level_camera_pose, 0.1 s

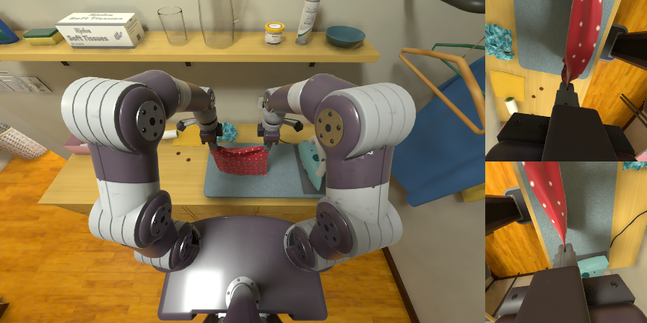R 99 516 402, 1 100 3, 0 -3 100, 3. L -116 516 403, 0 100 1, 0 1 -100, 2. Base. Head 0 57. Camera 1675, 0 84 54, 100 0 0
R525629351501600503500497600003 L471629351500600501500501400002 B500500500 E500500

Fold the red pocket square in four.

R525623347501600502500498600002 L471624347500600501500501400003
